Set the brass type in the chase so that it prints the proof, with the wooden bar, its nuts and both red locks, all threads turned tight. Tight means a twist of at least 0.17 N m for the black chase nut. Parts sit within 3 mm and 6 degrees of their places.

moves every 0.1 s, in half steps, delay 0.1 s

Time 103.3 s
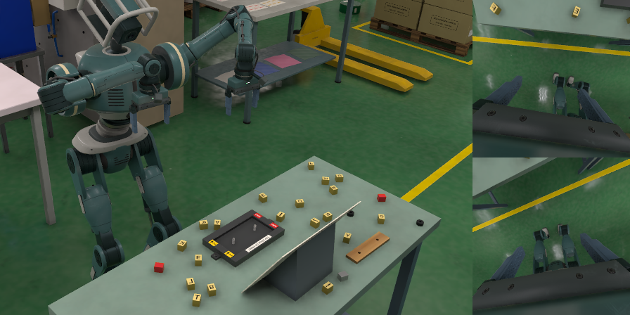C532 R444730656500600499421500438110e381687618 L521732703500600500422500437110e514671777

hold
R500496500 L500496500
R500482500e500482500 L500482500e500482500
R500466500e500464500 L500466500e500464500
R500454500e500456500 L500454500e500456500
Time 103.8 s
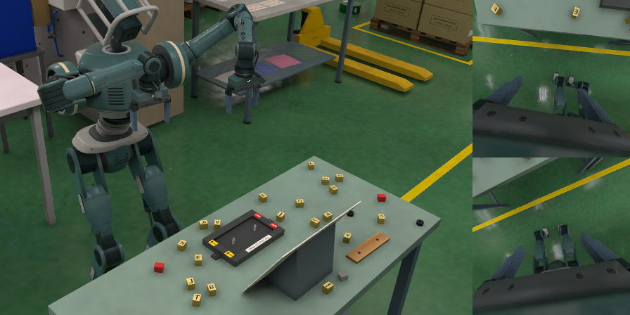C532 R444727656500600500421500438110e381686618 L521729703500600500422500437110e514670777

R500448500e501454502 L500448500e498456501
R500454500e501458502 L500454500e498458501
R500460500e500462500 L500460500e500460500
R500462500e500460500 L500462500e500460500
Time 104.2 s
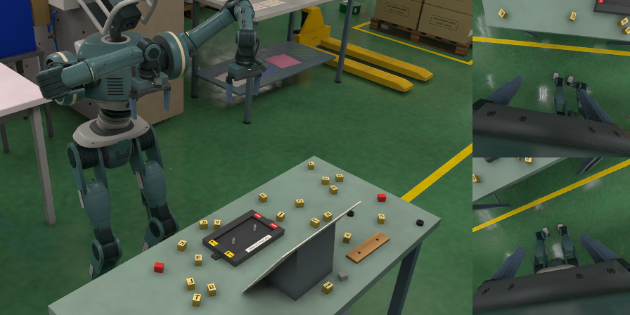C532 R444716656500600500421500438110e381676618 L521719703500600500422500437110e514660777

R500460500e500460500 L500460500e500460500
R500464500e500462500 L500464500e502462499
R500476500e499468498 L500476500e504466499
hold
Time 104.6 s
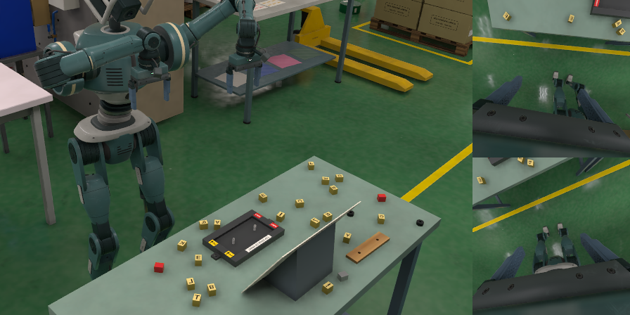C532 R444708656500600499421500438110e381667618 L521711703500600500422500437110e514651777

L500500500
hold
hold
hold
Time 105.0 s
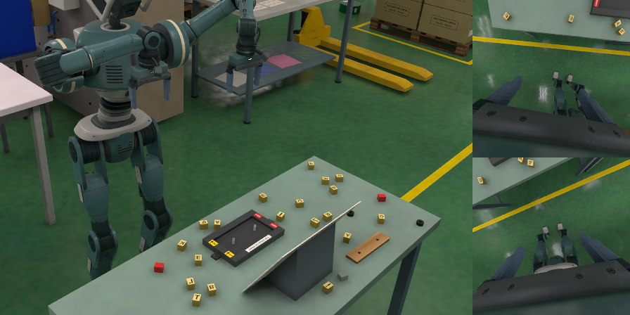C532 R444708656500600499421500438110e381665618 L521710703500600500422500437110e514649777

hold
L503500503
L507498508500498500500
L513498515499494498500
L520496523498492499500e495506525
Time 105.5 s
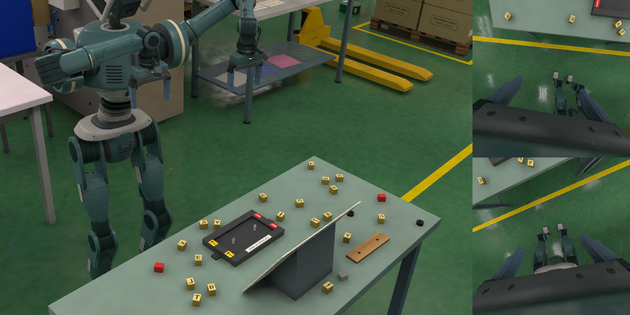C532 R444708656500600500421500438110e381665618 L522710704500600500423500436110e514650778

L524498532498490499500e493508533
L528498538498488499500e494514537
L529500541496486501500e496520541
L530504545496486501500e495526545
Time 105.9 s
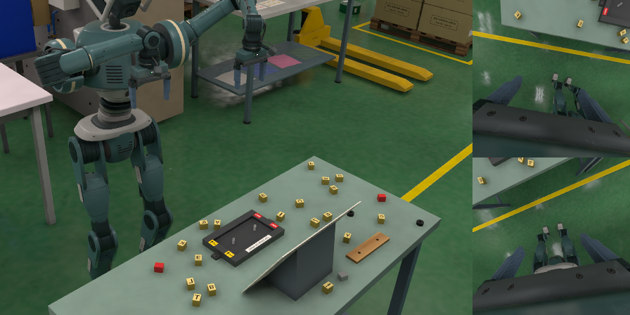C532 R444708656500600500421500438110e381665618 L527710711501600498428499430110e513652785

L528508550496486501500e494532550
L523514549495486504500e494538550
L522520546495488506500e495544547
L517526543496490507500e498552542
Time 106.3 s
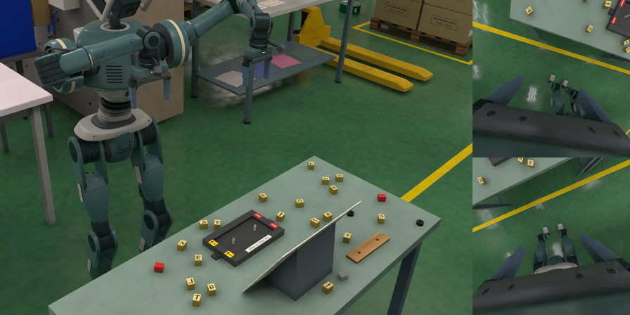C532 R444708656500600500421500438110e381665618 L533712722499600493436494423110e512660796

L511532536494490508500e501558537
L504538528495494510500
L497542518495498510500
L491544505495502510500e510572512
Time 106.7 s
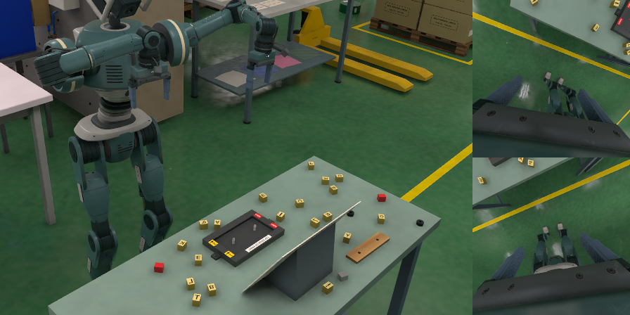C532 R444708656500600500421500438110e381665618 L535720729492599489441486420110e512673804

L485544492495506512500e516576499
L481544479495510512500e521572487
L476540468496512507500e520568477
L471536461497516505500e526564467
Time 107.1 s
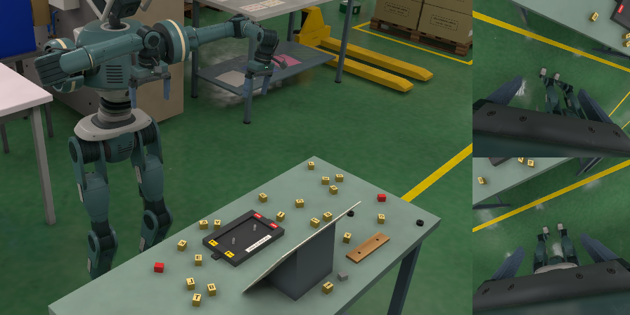C532 R444708656500600499421500438110e381665618 L531730726483597485438478424110e515688805

L470528455499520504500e527552458
L470522448498522501500e528540446
L467516445499524498500e527532444
L467510447501526496500e525524438
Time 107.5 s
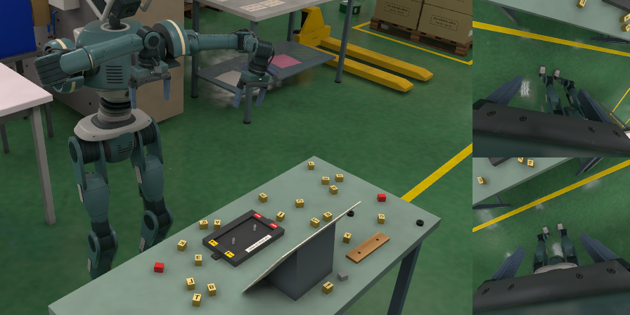C532 R444708656500600499421500438110e381665618 L524736715480597487428476435110e521700795

L470504448502524493500e523514439
L471500452503524491500e521504439
L472496456503524489500e519494444
L476494461502520487500e515492445
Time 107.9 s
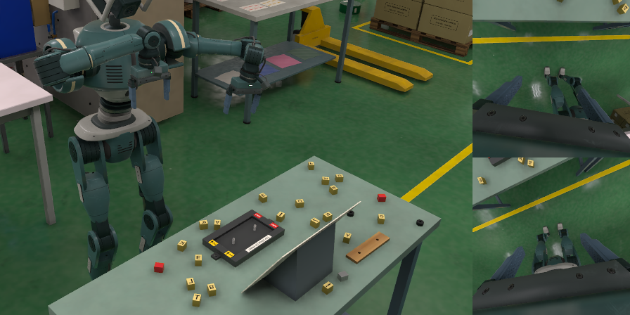C532 R444708656500600499421499438110e381665618 L517736704484598493415482450110e526704782

L479492466504518486500e513490452
L483492472505518488500e510486451
L486492475503516489500e507486462
L490492480503512489500e505486469
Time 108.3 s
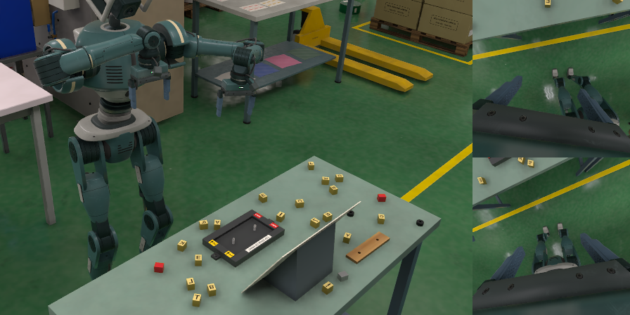C532 R444708656500600499421500438110e381665618 L513735697493600498408493462110e529701770

L492494486502508491500e503486476
L493496490502506493500e502492480
L496496493501504496500e501494489
hold
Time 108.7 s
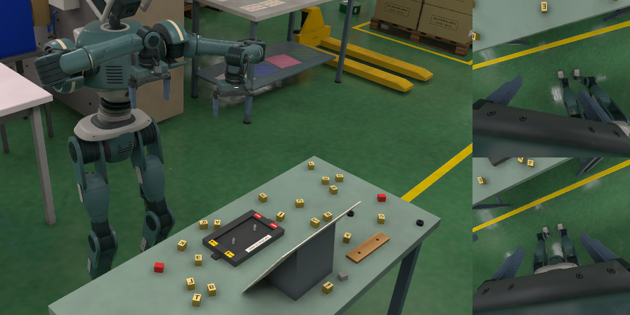C532 R444708656500600499421500438110e381665618 L511733694500600500405500468110e530699764

hold
hold
hold
hold
B502502499
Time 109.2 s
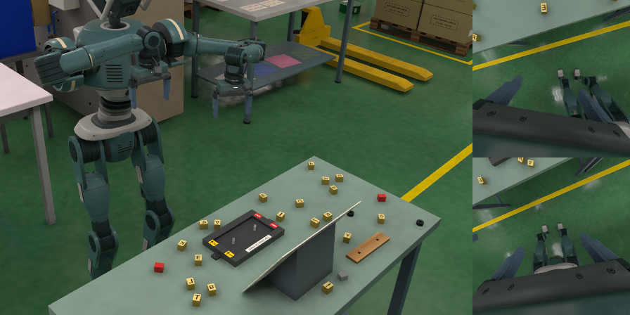C532 R444708656500600500421500438110e381665617 L511733694500600500405500469110e530698764

B505506496
B509510493
B513513490
B516517488
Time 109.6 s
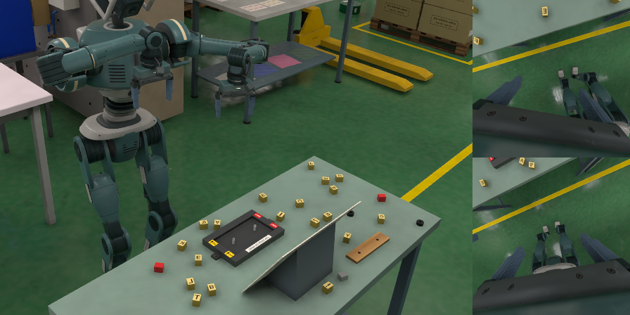C532 R447708655500600499420500440110e383665618 L515733692500600500405500470110e533698762

B519521485
B522524483
B525526481
B528529479
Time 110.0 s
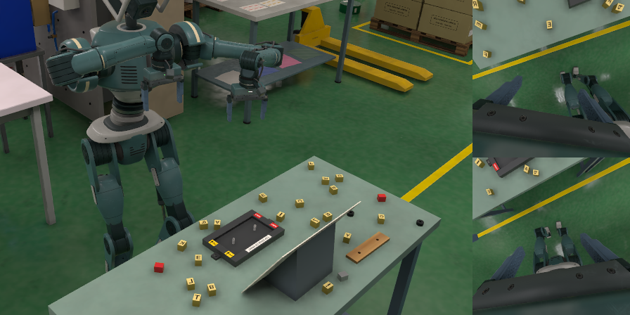C532 R456708652500600499417500443110e390665617 L526733685500600500403500474110e547698755

B530531478
B531533476
B533535475
B534536474
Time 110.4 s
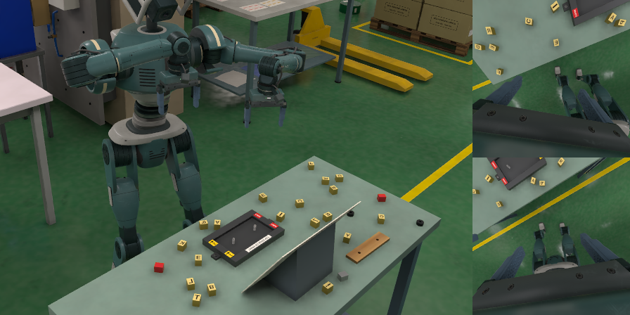C532 R470708646500600499414500450110e401665616 L541733674500600500402500481110e566698743

B535537474
B536537473
B536536473
B534535474
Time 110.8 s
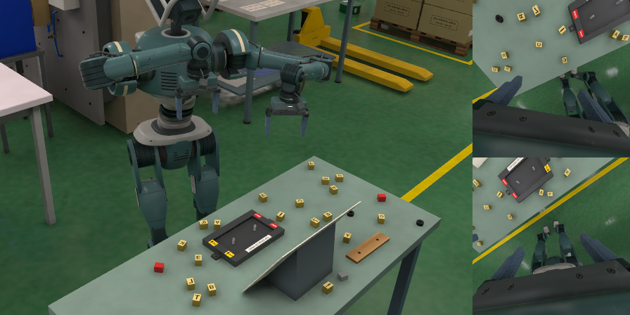C532 R485708638500600499410500457110e414665614 L559733660500600500401500490110e589698727

B533535475
B532534476
B531532477
B529530478
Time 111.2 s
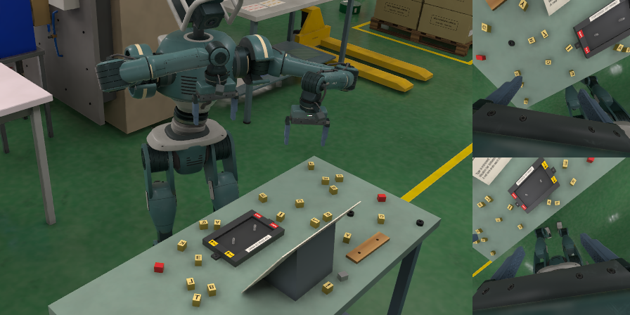C532 R498708629500600500407500464110e426665611 L574733646500600500400500497110e610698710

B526528480
B523525482
B520522484
B517518487
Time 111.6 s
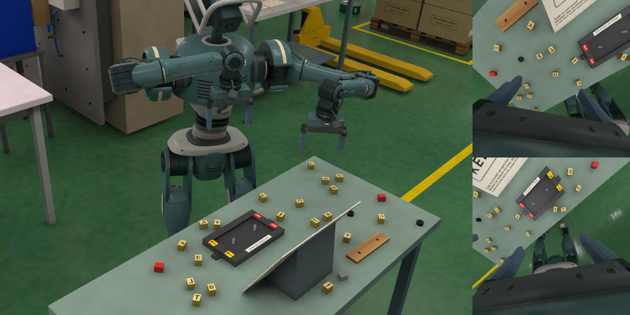C532 R508708622500600500405499470110e435665608 L584733634500600500400500503110e625698695

B514515489
B511511492
B507508495
hold
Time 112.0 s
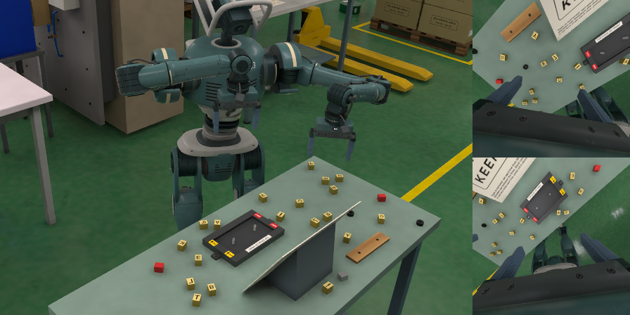C532 R513708618500600500404499472110e440665606 L590733628500600500400500506110e633698686

hold
hold
hold
hold
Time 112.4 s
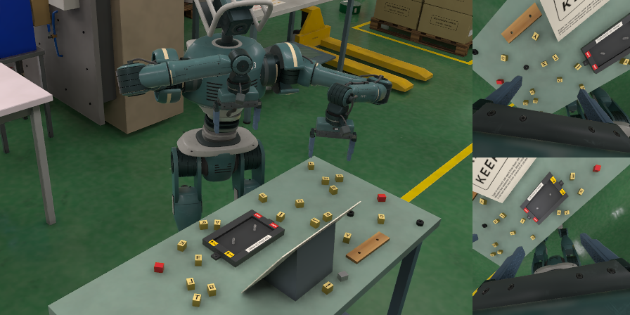C532 R513708618500600500404500473110e441665606 L590733628500600500400500506110e634698686

hold
L500500500
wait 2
L508512493500506500460
L518528484500512500460
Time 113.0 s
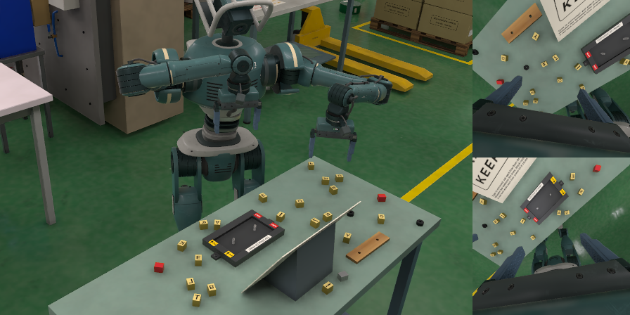C532 R513708618500600500404500473110e441665606 L590733627500600500400500506110e634698686

L533548469500520500460
L546566457500528500460
L554580450498534501467
L559590447498536501500
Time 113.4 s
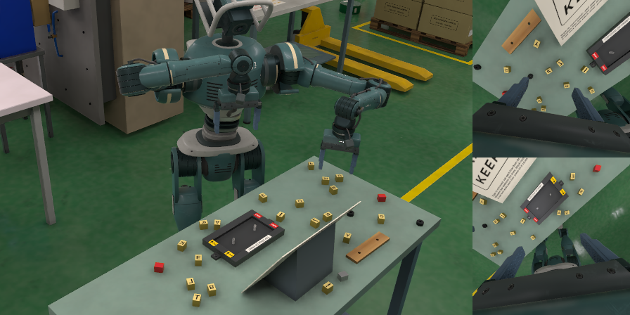C532 R513708618500600500404500473110e441665606 L597743621500600500402500521081e633702686

L560592444498538499500
L560590444498538499500
L562590444498538499500
L561588446499538498500e478520461
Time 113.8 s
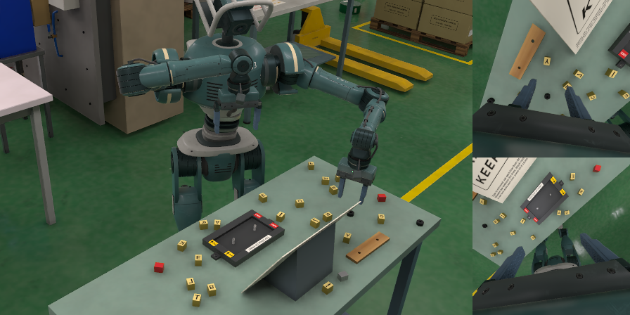C532 R513708618500600500404500473110e441665606 L610763609499600500412499548057e631708682

L553578453499534498500
L544562458498528499500
L529544472498518499500
L518526482498512501500
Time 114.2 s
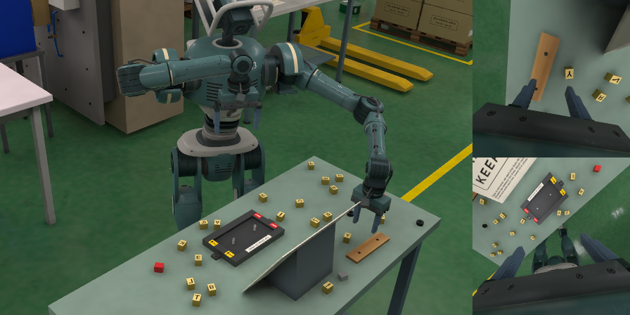C532 R513708618500600500404500473110e441665606 L622781599500600501427499568057e626713673

L507512489
L503506495
hold
hold
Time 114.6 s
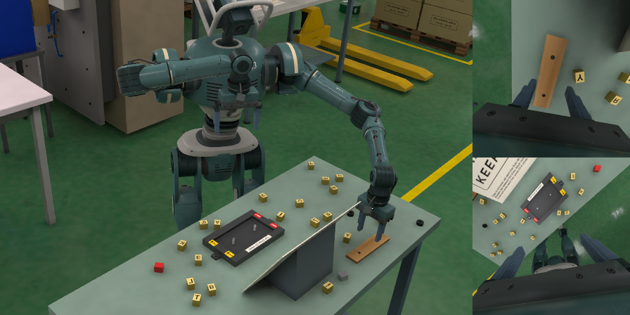C532 R513708618500600500404500473110e441665606 L624784597500600500431499572057e624715671

hold
L503514497
L507530494
L506542492
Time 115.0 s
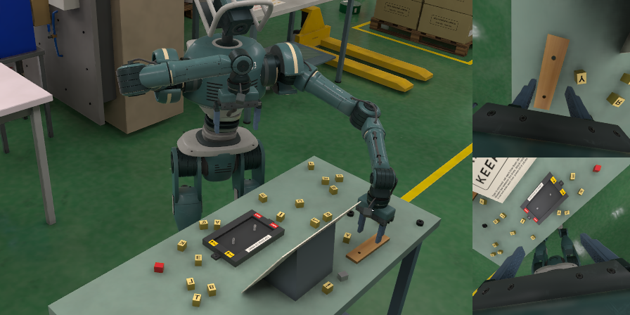C532 R513708618500600500404500473110e441665606 L625787597500600500431500572057e623715670

L507544494499502498500
L503538497
L502528499
L499516498
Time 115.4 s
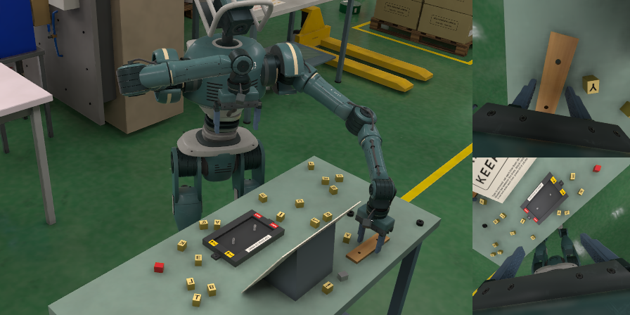C532 R513708618500600500404500473110e441665606 L626795595500600500431500573057e620719668

L500506500
hold
L500498500500500500477
hold
L500500500
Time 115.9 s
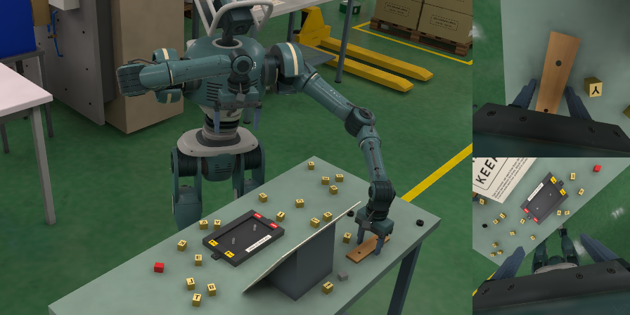C532 R513708618500600500404500473110e441665606 L626797595500600500431500573057e619720667

hold
hold
hold
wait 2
L500482500
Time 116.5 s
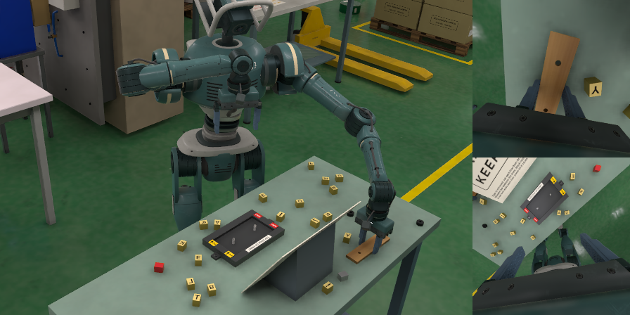C532 R513708618500600500404500473110e441665606 L626797595500600500431500573043e619720667

L499462502
L493446512
L485442525
L469460555501498502500
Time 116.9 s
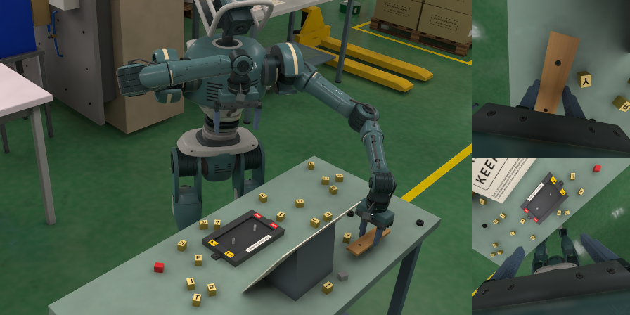C532 R513708618500600500404500473110e441665606 L625788597501600500431501573043e622717670

L451486586e542486577
L439498604e540484584
L433500610e533484582
L424502602502498499500
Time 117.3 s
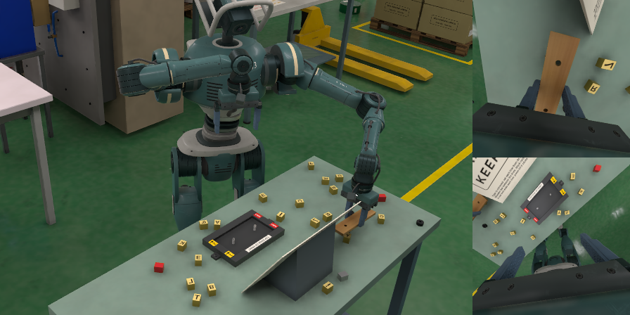C532 R513708618500600500404500473110e441665606 L614784616500600499431501572043e631714686

L415502586
L401502545502498501500
L389502504
L381502471501498502500
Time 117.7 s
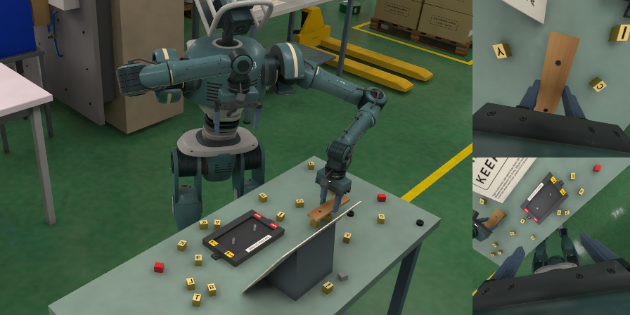C532 R513707618500600500404500473110e441665606 L594784630500600500430500571043e633713694

L379502453
L381500446e437532396
L379500445500498500500e430526398
L381498444
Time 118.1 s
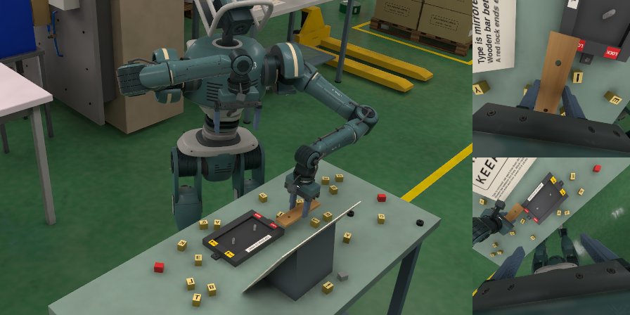C532 R513707618500600500404499473110e441665606 L567784620500600500429500570043e623722675

L379500446
L381498446
L381500446500498500500
L396500452
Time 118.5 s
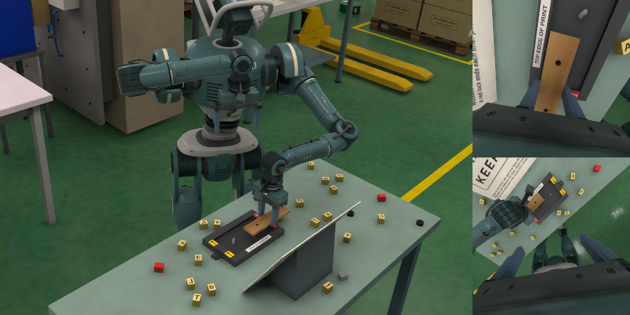C532 R513708618500600500404499473110e441665606 L540784608500600500428500570043e603727655

L415500461
L446504474499500502500
L473510487
L488510495
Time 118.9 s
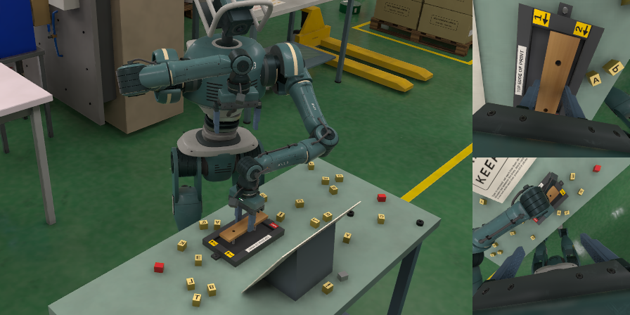C532 R513708618500600500404500473110e441665606 L524785601500600500428500569043e586728645

L495506497
hold
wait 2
L502500499
L505502496
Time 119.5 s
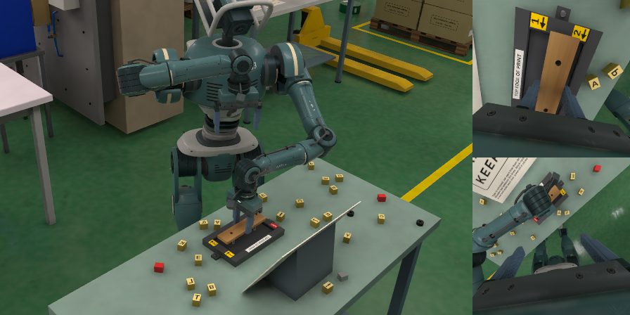C532 R513708618500600500404500473110e441665606 L523786600500600500428500569043e584728645

L508504493
L508502493498500501500
L507504496
L503506497
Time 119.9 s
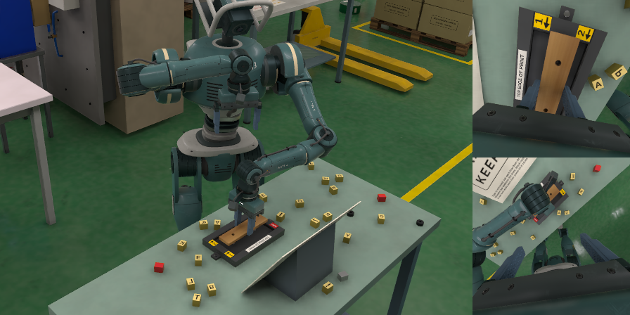C532 R513708618500600500404500473110e441665606 L525787599500600500428500569043e585728645

L500508500
L498508501
L500508500
L500510500
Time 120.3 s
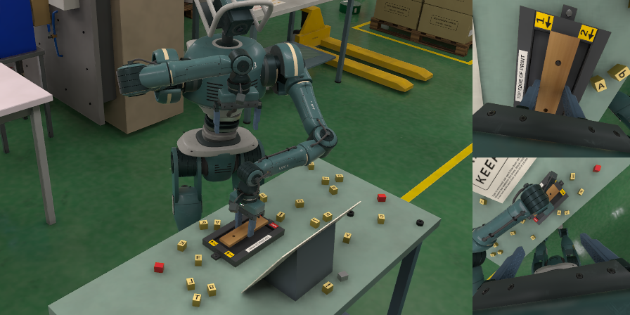C532 R513708618500600500404500473110e441665606 L525788599500600499428500569043e585729646

L500512500
L500508500e499496498
L500508500
L499508498
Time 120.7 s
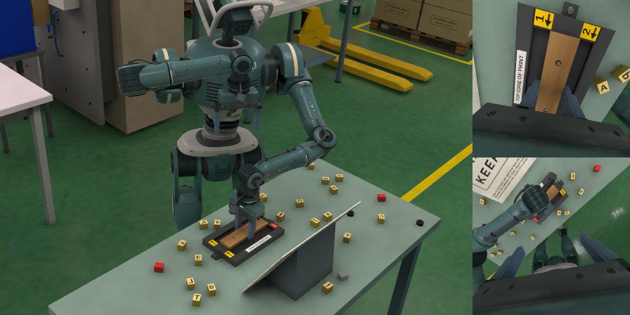C532 R513708618500600500404500473110e441665606 L525791599500600499428500569043e584729646

L500510500
L500510500
L500512500
L499510498
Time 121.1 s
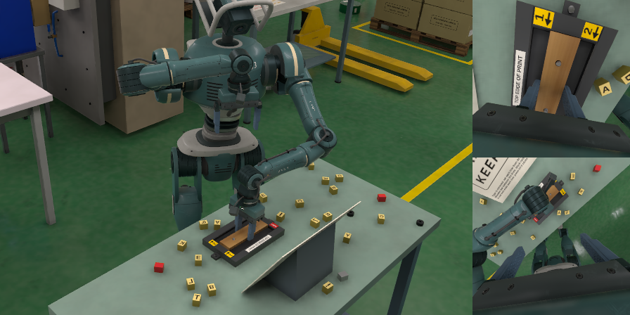C532 R514708618500600500404499473110e441665606 L525792599499600499428500569043e585730646

L499506498
hold
hold
hold
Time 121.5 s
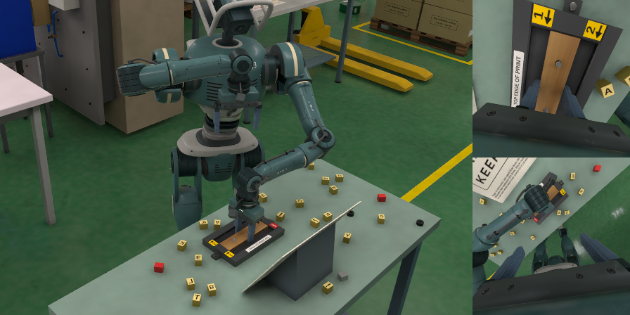C532 R513708618500600500404500473110e441665606 L525794599500600500428500569043e583730646

L500500500500500500500
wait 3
L500500500500500500510
L500500500500500500509
hold
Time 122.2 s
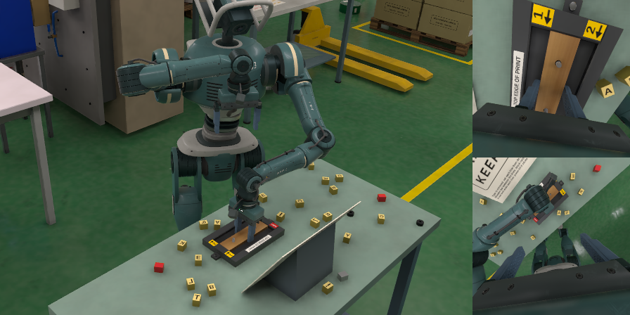C532 R513708618500600500404500473110e441665606 L525794599501600500428500569049e583730646

hold
L500494500
L499480498499500502500
L504466499499500502484
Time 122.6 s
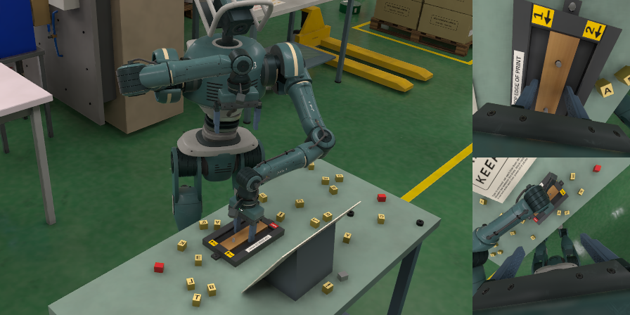C532 R513708618500600500404500473110e441665606 L525793599500600500428500569052e583730646

L514460504
L534464509
L569482515
L596496519
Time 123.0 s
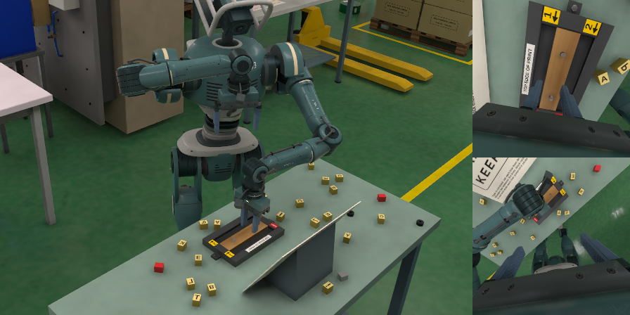C532 R513708618500600500404500473110e441665606 L531785600499600499428500569036e589727646

L616500524
L623500526e588482557
L625502527
L627500527
